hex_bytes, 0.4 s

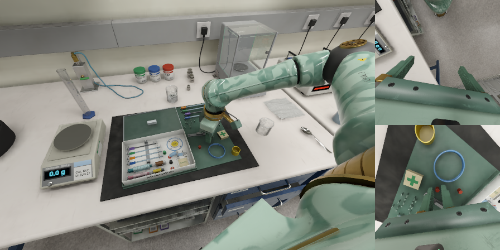R 87 478 380, 0 100 0, -50 0 -87, 19. L -462 270 -67, 1 100 0, -38 0 -92, 110. Base. Camera 508, 0 73 68, 100 0 0

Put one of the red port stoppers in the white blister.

80B8047FF800800800EEE800800800800800800000800800800
